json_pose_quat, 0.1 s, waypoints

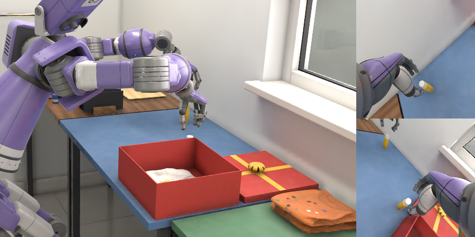R 506 -194 140, -1 0 -100, 94 33 -1, 48, tips 15 16 124, 23 78 125, 6 78 125, -10 40 66. L 692 188 146, 0 0 -100, -98 21 0, 48, tips 14 -15 124, 24 -78 125, 6 -78 125, -10 -40 66. Base. Camera -369 -1756 753, 44 84 -32, 89 -45 6
{"right": {"position": [0.506, -0.194, 0.140], "rotation": [0.003, -0.578, -0.816, 0.002], "gripper": 0.048, "thumb": [0.015, 0.016, 0.124], "index": [0.023, 0.078, 0.125], "middle": [0.006, 0.078, 0.125], "ring": [-0.010, 0.040, 0.066]}, "left": {"position": [0.692, 0.188, 0.146], "rotation": [0.002, 0.627, -0.779, -0.001], "gripper": 0.048, "thumb": [0.014, -0.015, 0.124], "index": [0.024, -0.078, 0.125], "middle": [0.006, -0.078, 0.125], "ring": [-0.010, -0.040, 0.066]}, "base": [0.000, 0.000, 0.000]}

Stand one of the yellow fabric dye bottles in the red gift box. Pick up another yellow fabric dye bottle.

{"right": {"position": [0.506, -0.195, 0.136], "rotation": [0.003, -0.578, -0.816, 0.003], "thumb": [0.015, 0.015, 0.124], "index": [0.023, 0.079, 0.125]}, "left": {"position": [0.695, 0.189, 0.139], "rotation": [0.007, 0.628, -0.778, -0.004], "thumb": [0.015, -0.015, 0.124]}, "base": [0.000, 0.001, 0.000]}
